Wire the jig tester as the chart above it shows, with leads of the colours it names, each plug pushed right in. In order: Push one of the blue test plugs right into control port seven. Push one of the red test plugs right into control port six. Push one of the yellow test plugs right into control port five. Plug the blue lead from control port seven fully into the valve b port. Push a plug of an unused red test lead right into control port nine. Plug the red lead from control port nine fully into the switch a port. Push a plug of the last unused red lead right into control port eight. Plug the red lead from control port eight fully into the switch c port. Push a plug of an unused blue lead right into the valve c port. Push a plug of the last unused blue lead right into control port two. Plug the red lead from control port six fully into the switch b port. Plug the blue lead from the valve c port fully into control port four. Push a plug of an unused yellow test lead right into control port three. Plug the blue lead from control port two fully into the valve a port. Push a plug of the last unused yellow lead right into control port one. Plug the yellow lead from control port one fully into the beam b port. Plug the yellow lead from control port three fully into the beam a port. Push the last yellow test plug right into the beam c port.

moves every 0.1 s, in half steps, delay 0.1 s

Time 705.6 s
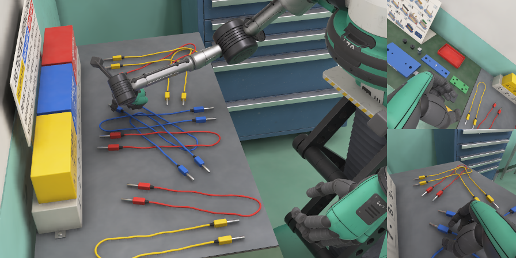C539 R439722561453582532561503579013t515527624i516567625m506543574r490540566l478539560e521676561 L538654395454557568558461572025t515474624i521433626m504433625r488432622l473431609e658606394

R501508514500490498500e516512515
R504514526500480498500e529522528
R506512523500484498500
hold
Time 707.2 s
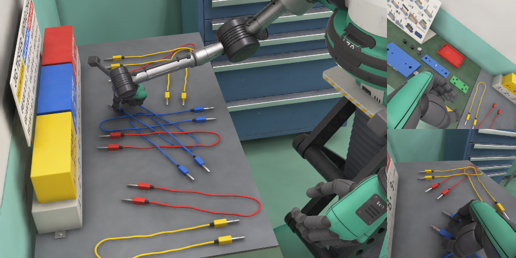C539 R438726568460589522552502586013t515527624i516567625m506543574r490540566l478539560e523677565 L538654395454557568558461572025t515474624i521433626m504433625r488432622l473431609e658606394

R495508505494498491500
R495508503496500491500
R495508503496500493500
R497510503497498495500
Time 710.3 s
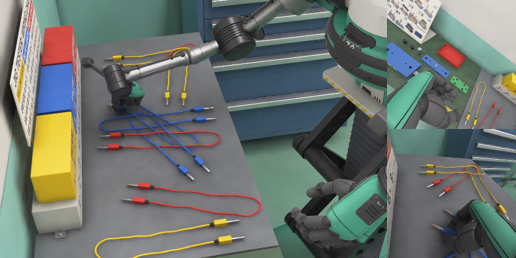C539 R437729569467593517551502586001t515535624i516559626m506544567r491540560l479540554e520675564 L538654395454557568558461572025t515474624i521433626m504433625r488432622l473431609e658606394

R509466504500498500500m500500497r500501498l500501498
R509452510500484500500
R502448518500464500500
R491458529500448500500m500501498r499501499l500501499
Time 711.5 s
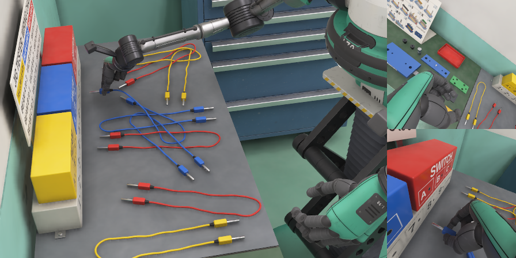C539 R425720579464593492482501598002t516535624i516559626m506545562r490543556l478542551e528672588 L538654395454557568558461572025t515474624i521433626m504433625r488432622l473431609e658606394

hold
hold
hold
hold
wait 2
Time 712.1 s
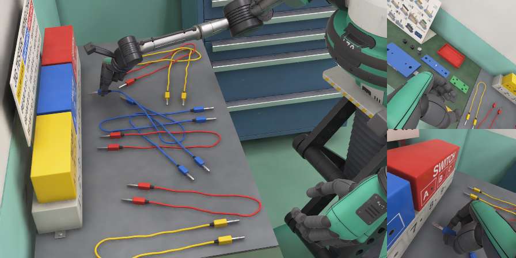C539 R425721579463593492481501598002t516535624i516559626m506545562r490543556l478542551e528672588 L538654395454557568558461572025t515474624i521433626m504433625r488432622l473431609e658606394

hold
hold
hold
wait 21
Rt502516495i502483493
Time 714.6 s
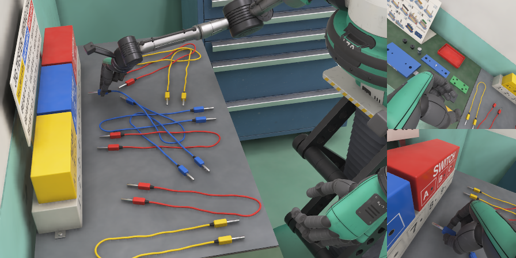C539 R425721579463593492481501598002t516535624i516559626m506545562r490543556l478542551e528672588 L538654395454557568558461572025t515474624i521433626m504433625r488432622l473431609e658606394

hold
hold
hold
hold
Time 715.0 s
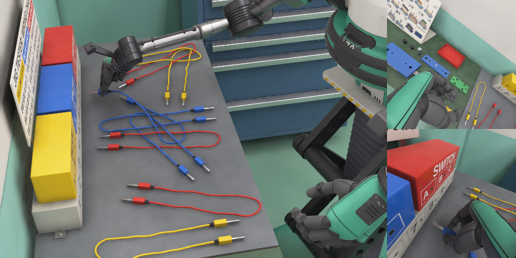C539 R425721579463593492481501598002t516534624i516558625m506545562r490543556l478542551e528672588 L538654395454557568558461572025t515474624i521433626m504433625r488432622l473431609e658606394

hold
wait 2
R498500500500498498500
R494500499498494499500
R492500500498492499500
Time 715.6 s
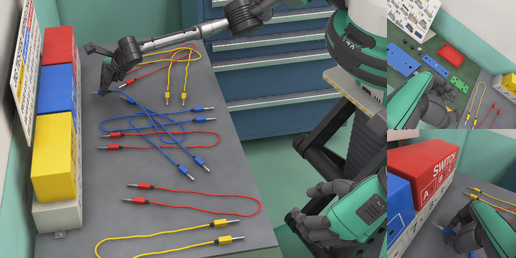C539 R425721579464593492480501598002t516534624i516558625m506545562r490543556l478542551e528672587 L538654395454557568558461572025t515474624i521433626m504433625r488432622l473431609e658606394

R490500500498492499500
R490500500500492498500
R490500500500490498500
R490500500498490499500
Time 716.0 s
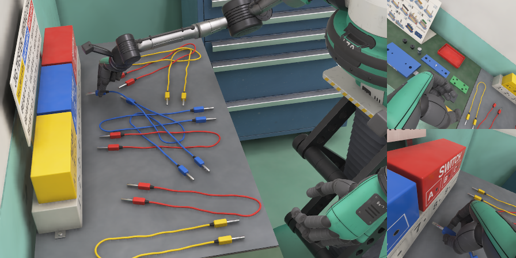C539 R423721579466593489475503597002t516534624i516558625m506545562r490543556l478542551e527671587 L538654395454557568558461572025t515474624i521433626m504433625r488432622l473431609e658606394

R490498500498492499500
R490498500498494500500
R489500498500496500500
R491500498500498500500
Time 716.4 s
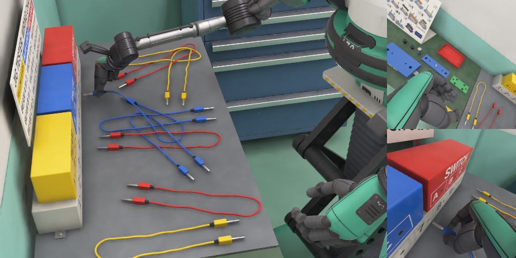C539 R421721578467593485470504595002t516534624i516558625m506545562r490543556l478542551e527671588 L538654395454557568558461572025t515474624i521433626m504433625r488432622l473431609e658606394

R491500498
R491500498
R491500498
R493500498
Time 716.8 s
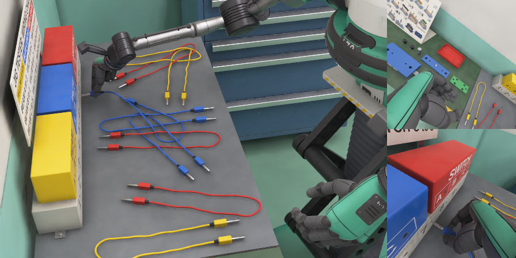C539 R419721578467593485469504595002t516534624i516558625m506545562r490543556l478542551e525670586 L538654395454557568558461572025t515474624i521433626m504433625r488432622l473431609e658606394

R494500499
R491498498t501518494
R489498498
R487500499
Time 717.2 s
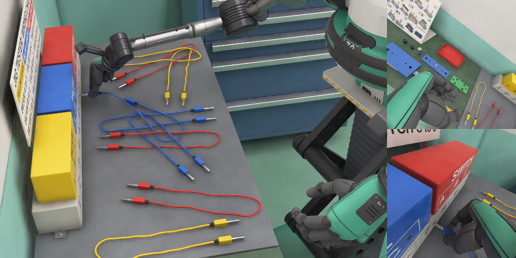C539 R417721578467593485469504595002t516534624i516558625m506545562r490543556l478542551e524670585 L538654395454557568558461572025t515474624i521433626m504433625r488432622l473431609e658606394

R487500499
R489500498
R489500497
R489500497
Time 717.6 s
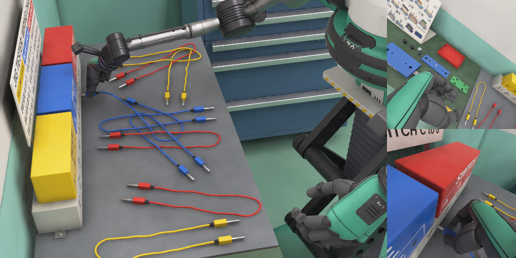C539 R415721578467593485469504595002t514534624i516558625m506545562r490543556l478542551e522670583 L538654395454557568558461572025t515474624i521433626m504433625r488432622l473431609e657606394

hold
R498502500500500500500
R502504500
hold
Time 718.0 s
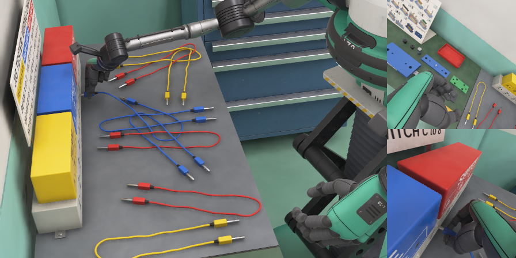C539 R414721578467593485469504595002t515534624i516558625m506545562r490543556l478542551e522669582 L538654395454557568558461572025t515474624i521433626m504433625r488432622l473431609e658606394

hold
hold
hold
Rt503517494i503485494
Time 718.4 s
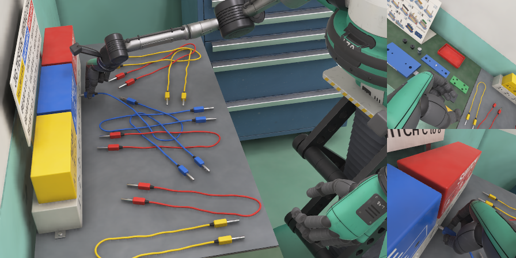C539 R415721577467593485469504595002t515534624i516558625m506545562r490543556l478542551e522670582 L538654395454557568558461572025t515474624i521433626m504433625r488432622l473431609e657606394

R502498500500498500500t501508498i501493498
Rt500499500i499500500
Ri499501500
Rt500498500i500501500
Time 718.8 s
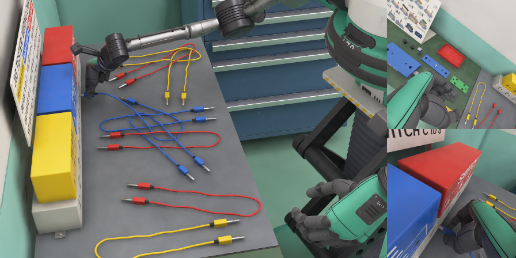C539 R415721577467593485469504595004t516533625i516559626m506545562r490543556l478542551e522670582 L538654395454557568558461572025t515474624i521433626m504433625r488432622l473431609e658606394

Rt500498500i500502500
Rt500497500i500503500
hold
Rm500500502r500499502l500499501
Ri500501500m500499507r500498506l501498505
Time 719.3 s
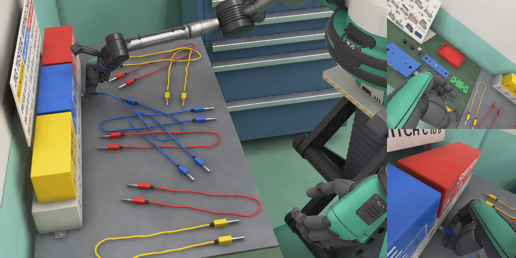C539 R415721577468593485469504595010t515529625i516563626m506545563r490543556l478542551e522670582 L538654395454557568558461572025t515474624i521433626m504433625r488432622l473431609e658606394

Rm500499505r500499504l500499503
Ri499501500m500499508r500497505l501498506
R502500500r500498504
R511500502498502509500m500500505
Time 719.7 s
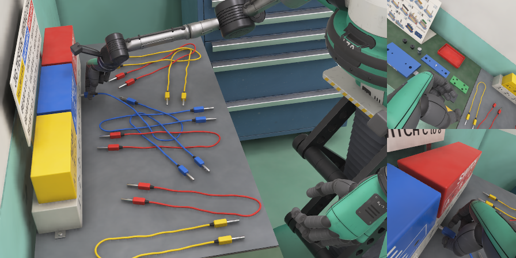C539 R415721577468593485469504595010t516529625i515564626m506543570r490540562l478540556e522670582 L538654395454557568558461572025t515474624i521433626m504433625r488432622l473431609e658606394

R524502505497506521500r500500502l500500502
R534502506497510530500m500500502r500500502
R538502505495510532500t499500500
R529500501496508526500r500501501
